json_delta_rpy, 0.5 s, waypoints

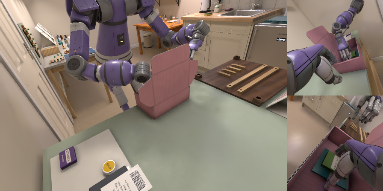R 446 -64 806, 0 0 -100, 10 99 0, 96, tips 15 -13 123, 21 106 124, 4 106 125, -13 106 121. L 460 137 922, 9 -33 -94, -25 91 -34, 46, tips 15 -16 124, 21 -77 125, 4 -77 125, -13 -78 121. Base. Camera 906 -501 1261, -68 48 -56, 64 75 -14

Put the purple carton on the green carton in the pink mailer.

{"right": {"position": {"x": 0.0, "y": -0.1, "z": 8.1}, "rotation": {"roll": 0.0, "pitch": 0.0, "yaw": -0.4}, "thumb": {"thumb_x": 0.1, "thumb_y": 1.1, "thumb_z": 0.8}, "index": {"index_x": 0.0, "index_y": -1.6, "index_z": 0.8}, "middle": {"middle_x": 0.0, "middle_y": -1.4, "middle_z": 0.0}, "ring": {"ring_x": 0.0, "ring_y": -1.5, "ring_z": 0.0}}, "left": {"position": {"x": 0.7, "y": -0.1, "z": -0.3}, "rotation": {"roll": 0.0, "pitch": 0.0, "yaw": -0.5}, "thumb": {"thumb_x": 0.1, "thumb_y": -0.8, "thumb_z": 0.4}, "middle": {"middle_x": 0.0, "middle_y": -0.1, "middle_z": 0.0}}, "base": {"forward": -0.5, "left": 0.2, "turn_left": 0.0}}
